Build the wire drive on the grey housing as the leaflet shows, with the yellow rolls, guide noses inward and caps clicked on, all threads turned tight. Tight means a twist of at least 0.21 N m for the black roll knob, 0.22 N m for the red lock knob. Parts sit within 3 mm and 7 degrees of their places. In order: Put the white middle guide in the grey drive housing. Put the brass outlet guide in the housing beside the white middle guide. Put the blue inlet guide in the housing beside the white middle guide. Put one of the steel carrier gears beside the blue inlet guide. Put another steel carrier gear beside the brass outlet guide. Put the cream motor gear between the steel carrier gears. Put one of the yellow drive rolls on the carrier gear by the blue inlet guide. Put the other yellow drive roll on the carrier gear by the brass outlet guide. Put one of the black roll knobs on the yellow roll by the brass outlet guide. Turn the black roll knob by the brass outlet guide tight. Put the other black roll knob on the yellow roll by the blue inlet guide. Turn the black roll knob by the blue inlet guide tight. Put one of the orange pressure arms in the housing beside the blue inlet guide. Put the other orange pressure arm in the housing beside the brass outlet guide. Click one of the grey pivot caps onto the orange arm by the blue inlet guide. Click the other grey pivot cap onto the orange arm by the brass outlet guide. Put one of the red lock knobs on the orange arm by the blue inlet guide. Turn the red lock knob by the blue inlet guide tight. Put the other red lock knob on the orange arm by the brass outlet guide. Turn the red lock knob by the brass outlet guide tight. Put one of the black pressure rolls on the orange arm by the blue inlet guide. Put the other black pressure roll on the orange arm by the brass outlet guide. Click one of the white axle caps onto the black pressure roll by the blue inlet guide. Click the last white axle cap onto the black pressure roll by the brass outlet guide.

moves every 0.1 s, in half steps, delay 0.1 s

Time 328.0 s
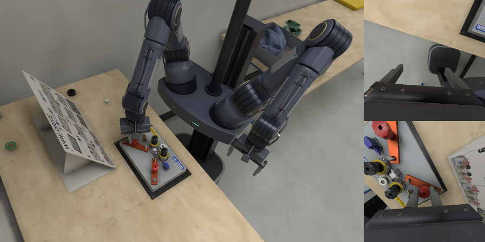C550 R480720398500600499401500490027e500600443 L586705371500600500425500566110e619588412

R502500509501620498500e556508477
R502500507502620499500e551512478
R502500507502620499500
R502500507501616498500
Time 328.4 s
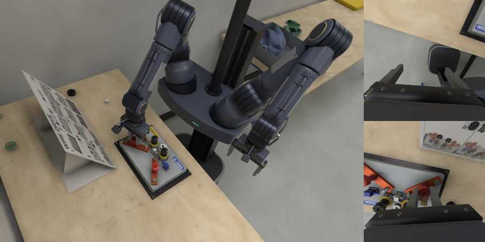C550 R480720398500600499426500568027e511601439 L586705371500600500425500566110e619588412

R504500507501620498500
R504500507500618500500
R505500505500618500500e558528476
R505500505501618498500
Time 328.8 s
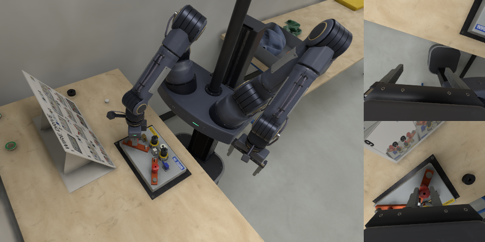C550 R480720398500600500500500600027e520604435 L586705371500600500425500566110e619588412

R503500505501610498500
R503500505501574498500
hold
hold
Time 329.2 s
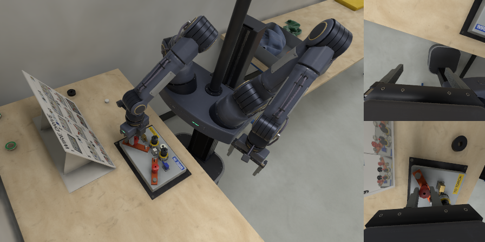C550 R480720398500600500566500575027e529609432 L586705371500600500425500566110e619588412

hold
R503500503500494500510
R503500503500482500500
R503500503501444498500
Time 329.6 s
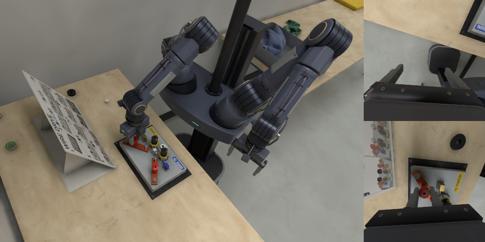C550 R480720398499600500566501575027e529609432 L586705371500600500425500566110e619588412

R503500503501406498500
R501500502500384500500e456478518
R499498504500380500500
R501498504500382500500
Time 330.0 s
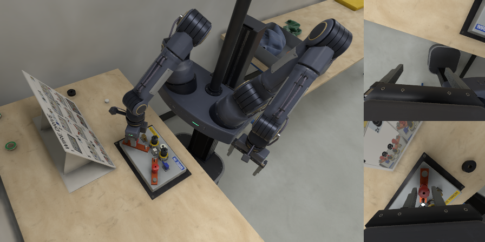C550 R481720399500600500507500600037e523605434 L586705371500600500425500566110e619588412

R499498502500382500500
R499500502500382500500
R499498502500380500500e452488516
R499498502500384500500
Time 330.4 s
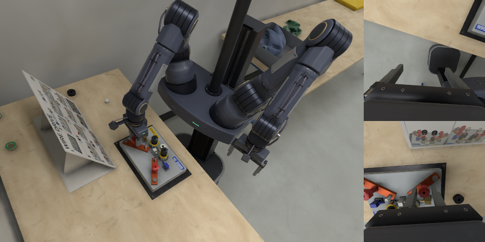C550 R480720399500600500430500572037e512602439 L586705371500600500425500566110e619588412

R501500502500384500500
R499500502500382500500
R499498502500380500500
R499498502500384500500e457498516
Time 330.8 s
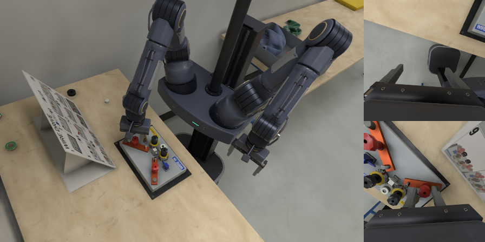C550 R480720399500600500400500496037e502600442 L586705371500600500425500566110e619588412

R501498502500382500500
R501498502500384500500
R499498504501382498500
R499500504501382498500
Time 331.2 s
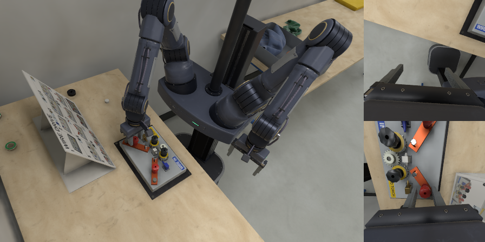C550 R481720399500600500436500423037e493600446 L586705371500600500425500566110e619588412

R499500502500382500500e461508515
R501500502498382499500
R501498502498384499500
R499498502500384500500
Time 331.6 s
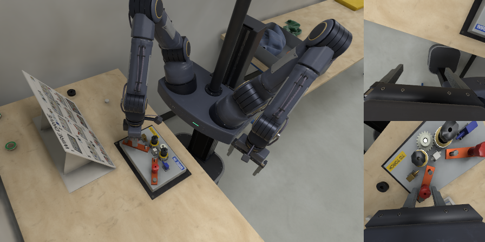C550 R481720399500600500515500401037e484601449 L586705371500600500425500566110e619588412

R499498502500392500482
R499500502500436500500
R501500502500492500500
R501500502500550500500e523490491
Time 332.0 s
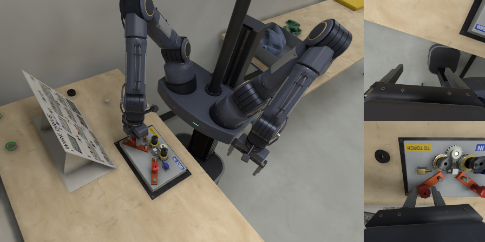C550 R480720399500600500567500426037e476604452 L586705371500600500425500566110e619588412

R501498502500592500500
R499498504500614500500
R499498504500620500500
R499498504500620500500
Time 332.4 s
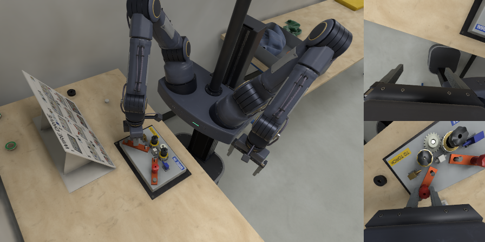C550 R481720398501600500511500401027e482602450 L586705371500600500425500566110e619588412

R498498506500620500490e550490482
R498498506502618501500
R498498506502620501500
R498498506502618501500
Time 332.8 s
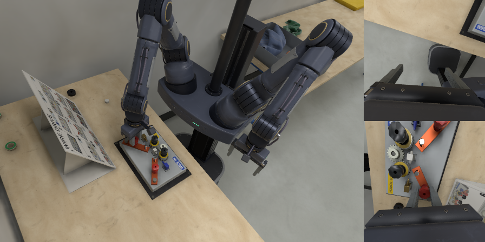C550 R481720398500600500433500426027e491600446 L586705371500600500425500566110e619588412

R500498508502618501500
R500498508502618501500
R500498508502618501500
R502498509502620501500e555506479
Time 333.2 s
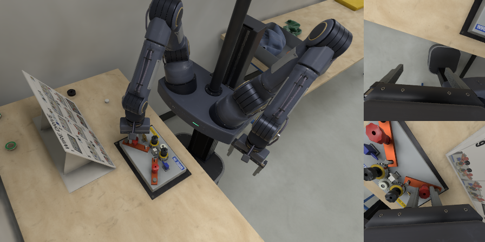C550 R480720398500600499400500501027e500600443 L586705371500600500425500566110e619588412

R502498509502618499500e555510479
R502498509502620499500e555512479
R504498509501620498500e553514479
R504498507501618498500e551516480
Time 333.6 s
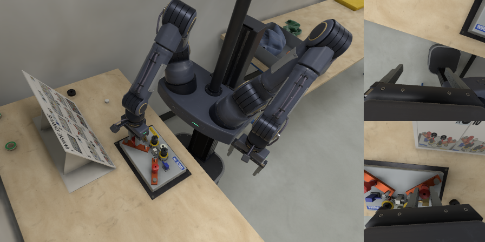C550 R480720398500600500434500575027e510601439 L586705371500600500425500566110e619588412

R504498507501616498500
R504498507501618498500
R505498505501616498500
R505498505501620498500
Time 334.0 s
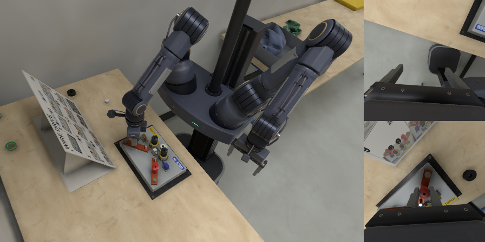C550 R480720398500600500511500599027e520605435 L586705371500600500425500566110e619588412

R505498505500610500500
R505498503500572500500e535522484
R503498503500530500500
R503498503500506500500
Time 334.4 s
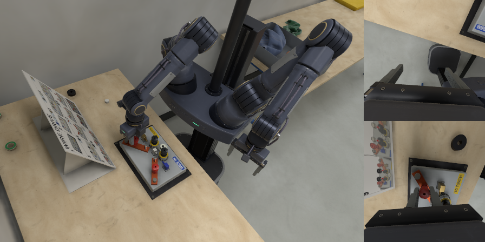C550 R480720398500600500567500574027e529609432 L586705371500600500425500566110e619588412

hold
hold
R499498502500500500500
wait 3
R501498502500492500510
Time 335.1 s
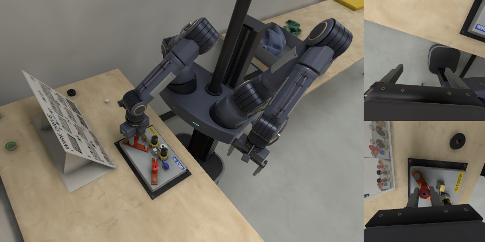C550 R480720398500600500568500573027e529610431 L586705371500600500425500566110e619588412

R503498503500480500500
R503498503500444500500
R503498503500406500500
R499500504500386500500
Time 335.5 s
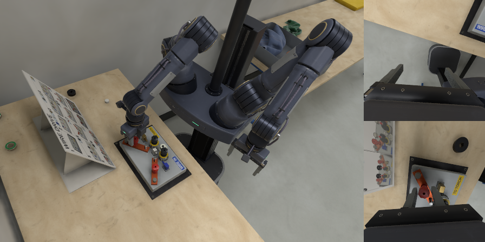C550 R481720398500600500555500584037e528608432 L586705371500600500425500566110e619588412

R499500504500384500500
R499498502500382500500e454480517
R501498502500382500500
R499498502500384500500
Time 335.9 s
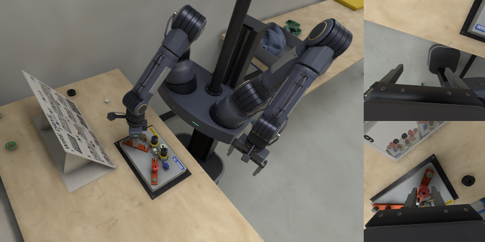C550 R480720399500600500475500597037e517603436 L586705371500600500425500566110e619587412

R499498504500384500500
R499498502500384500500
R501500502500382500500
R499500502500382500500e457496516
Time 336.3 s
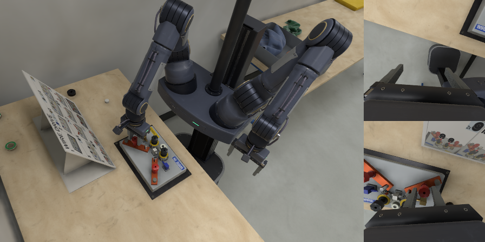C550 R480720399500600500411500547037e507600440 L586705371500600500425500566110e619587412

R499498504500384500500
R501498502500382500500
R501498502500384500500
R499498502500382500500
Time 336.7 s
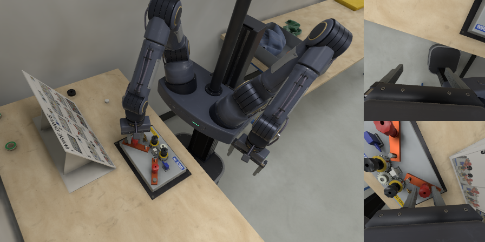C550 R481720399500600500406500466037e497600444 L586705371500600500425500566110e619588412

R499498504500382500500
R499500502500384500500e459506514
R501500502500382500500
R501500502500382500500
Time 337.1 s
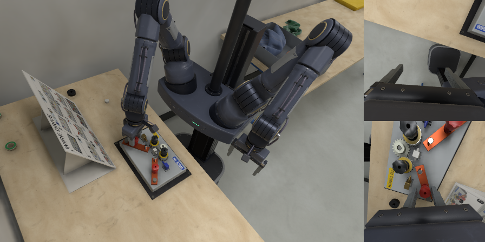C550 R480720399500600500463500407037e488600447 L586705371500600500425500566110e619588412

R499498504500382500500
R499498502500384500500
R499498502500394500483e466512512
R499500502500434500500
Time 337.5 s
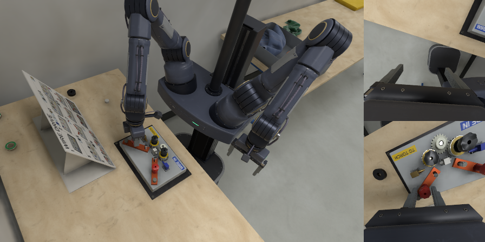C550 R480720399500600500544500410037e479603451 L586705371500600500425500566110e619588412

R501500502498490499500
R501498502498550499500
R501498502500592500500
R499498504500612500500e541488484
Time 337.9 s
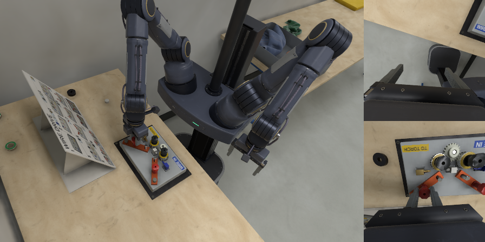C550 R481720398500600500556500417028e478603451 L586705371500600500425500566110e619588412

R499498504500618500500
R499498504500620500500
R498498506500622500490
R498498506500618500500
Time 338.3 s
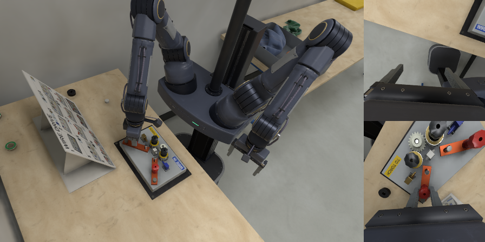C550 R481720398500600500479500402027e486601448 L586705371500600500425500566110e619588412

R498498506500620500500e551494480
R498498506502618501500
R500498508502622501500
R500498508502622501500
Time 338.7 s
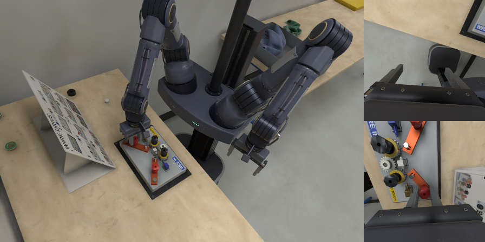C550 R481720398500600499414500449027e495600444 L586705371500600500425500566110e619587412

R500498508502618499500
R502498509501616498500e553506481
R502498509500618500500e555510479
R502498509502618501500e553512481
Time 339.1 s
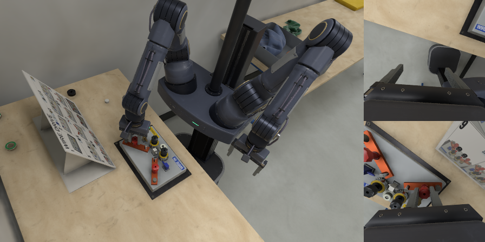C550 R480720398500600499405500532027e505600441 L586705371500600500425500566110e619587412

R502498509502620499500e551514480
R504498507502620499500e553518479
R504498507501620498500
R504498507501618498500
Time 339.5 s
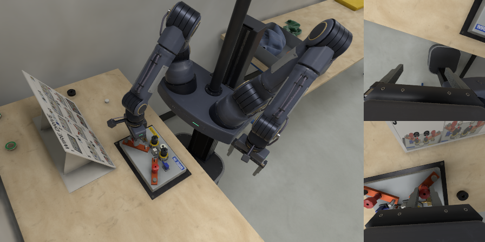C550 R480720398500600500460500591027e515603437 L586705371500600500425500566110e619588412

R505500505501618498500
R505500505500620500500e556530475
R505500505500612500500
R503498503500574500500
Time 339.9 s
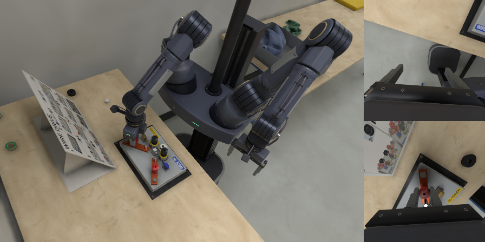C550 R480720398500600500541500591027e525607433 L586705371500600500425500566110e619588412

R503498503
hold
hold
R499498502500500500500
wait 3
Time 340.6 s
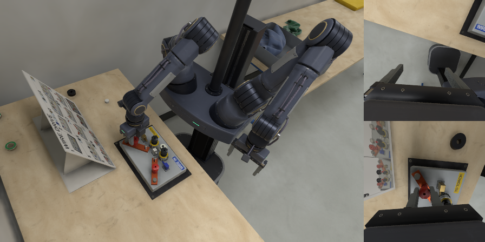C550 R480720398500600500568500573027e529610431 L586705371500600500425500566110e619587412

R501498502500494500510
R503498503500482500500
R503498503500444500500
R503498503500406500500
R499500504500386500500
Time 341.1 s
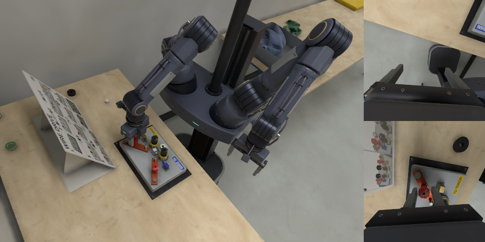C550 R481720398500600500555500584037e527608432 L586705371500600500425500566110e619587412

R499500504500384500500
R499498502500382500500e454482517
R501498502500382500500
R501498502500382500500
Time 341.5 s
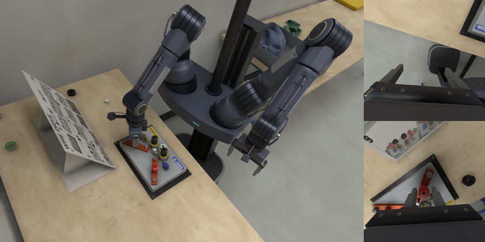C550 R480720399500600500476500597037e517603436 L586705371500600500425500566110e619587412

R499498504500382500500
R499498504500384500500
R499500502500384500500
R499500502500382500500
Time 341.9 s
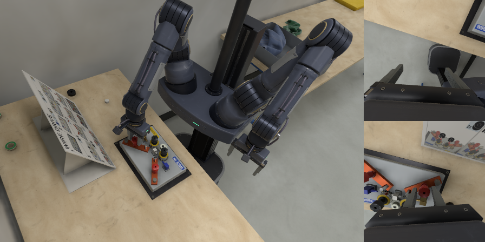C550 R481720399500600500412500547037e506600440 L586705371500600500425500566110e619587412

R499498502500384500500e459498514
R499498502500384500500
R501498502500382500500
R499498502500384500500
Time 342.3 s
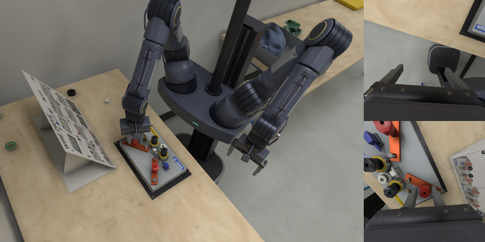C550 R481720399500600500406500465037e497600444 L586705371500600500425500566110e619587412

R501500502500384500500
R501500502500384500500
R499498502498382499500
R499498502498384499500e461508515
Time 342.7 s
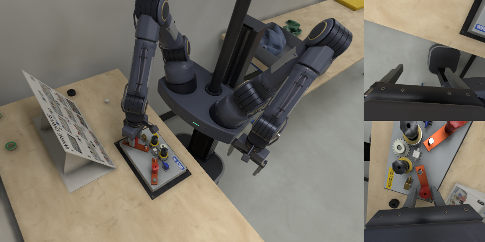C550 R481720399500600500464500407037e487601447 L586705371500600500425500566110e619587412

R499500504500382500500
R501500504500382500500
R499498502500394500483
R499498502500434500500
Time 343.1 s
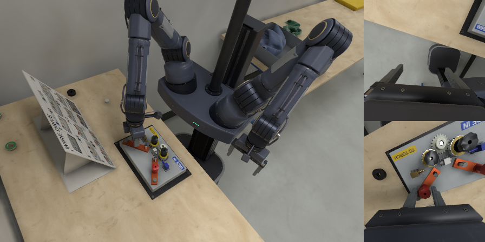C550 R480720399500600500544500410037e479603450 L586705371500600500425500566110e619587412

R502498501500488500500
R501500502500550500500
R501500504500594500500
R501500504500614500500e543486484
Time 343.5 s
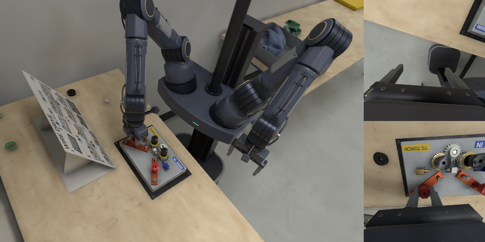C550 R480720398500600500557500418028e477603451 L586705371500600500425500566110e619587412

R501500504500620500500
R501500504500620500490
R501500504500620500500
R500500506500618500500
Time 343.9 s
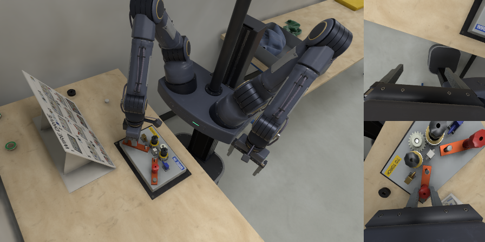C550 R481720398500600500479500402028e485601448 L586705371500600500425500566110e619587412

R500500506500622500500e553494481
R500500506500620500500
R500500506502620501500
R500500506502620501500
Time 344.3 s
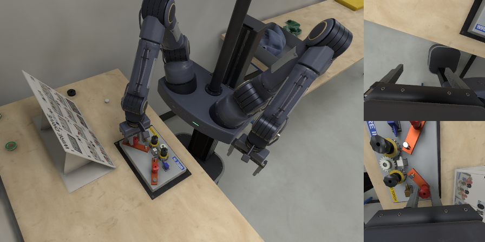C550 R480720398500600499413500450027e495600444 L586705371500600500425500566110e619587412

R500500506502620501500
R502500507502620501500
R502500507500620500500e555508479
R502500507500620500500
